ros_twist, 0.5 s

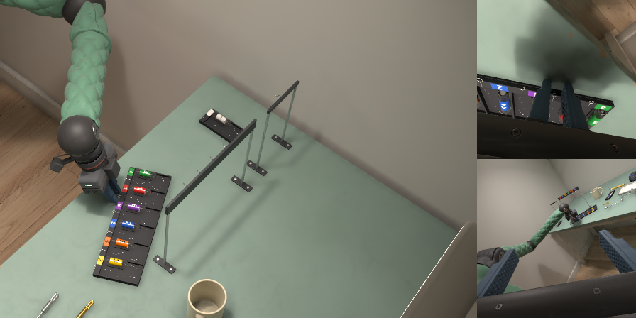R 551 -111 398, -6 100 -7, 90 2 -43, 110. L 500 831 17, 8 35 -93, -97 23 0, 16. Camera 1510 916 1555, -59 11 -80, 4 99 11

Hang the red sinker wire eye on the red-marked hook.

right_twist: {linear: {x: 0.000, y: 0.000, z: 0.000}, angular: {x: 0.00, y: 0.00, z: 0.00}}
right_gripper: {position: 0.110}
left_twist: {linear: {x: 0.000, y: 0.002, z: 0.001}, angular: {x: 0.01, y: -0.01, z: 0.00}}
left_gripper: {position: 0.007}
